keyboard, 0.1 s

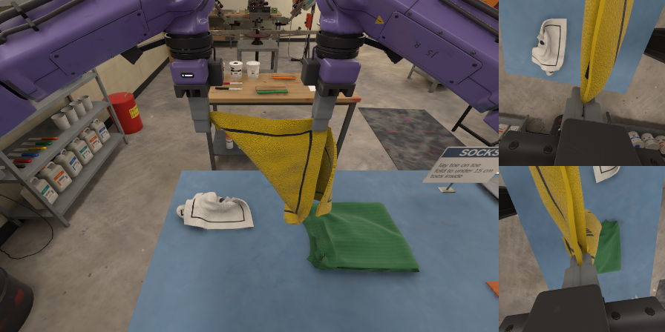R 135 216 373, -1 100 0, -1 0 100, 4. L -89 216 370, 0 100 0, 1 0 -100, 7. Base. Head 0 41. Camera 1563, 0 66 75, 100 0 0

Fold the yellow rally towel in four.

R> x4 L> x1
